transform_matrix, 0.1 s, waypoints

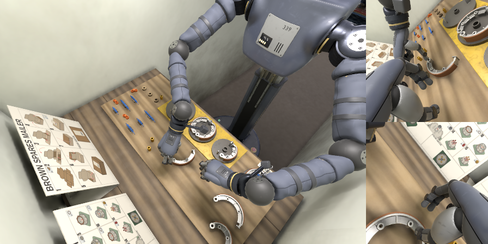R 625 3 83, 0 0 -100, 94 35 0, 36, tips 15 21 124, 24 72 125, 7 73 126, -10 41 66, -21 39 59. L 578 171 137, 10 -16 -98, -4 99 -16, 36, tips 15 -21 124, 23 -72 125, 6 -72 126, -10 -40 66, -22 -39 59. Base. Camera 806 239 800, -39 -40 -83, -75 66 3
right matrix: -0.350 0.937 -0.001 0.625 0.937 0.350 0.000 0.003 0.000 -0.001 -1.000 0.083; gripper: 0.036; thumb: 0.015 0.021 0.124; index: 0.024 0.072 0.125; middle: 0.007 0.073 0.126; ring: -0.010 0.041 0.066; little: -0.021 0.039 0.059
left matrix: -0.994 -0.039 0.102 0.578 -0.055 0.986 -0.158 0.171 -0.094 -0.162 -0.982 0.137; gripper: 0.036; thumb: 0.015 -0.021 0.124; index: 0.023 -0.072 0.125; middle: 0.006 -0.072 0.126; ring: -0.010 -0.040 0.066; little: -0.022 -0.039 0.059
base: 0.000 0.000 0.000

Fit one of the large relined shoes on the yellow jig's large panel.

right matrix: -0.327 0.945 0.004 0.625 0.945 0.327 -0.005 0.003 -0.006 0.002 -1.000 0.073
left matrix: -0.980 0.185 0.071 0.572 0.168 0.966 -0.197 0.212 -0.105 -0.182 -0.978 0.141; little: -0.021 -0.039 0.059
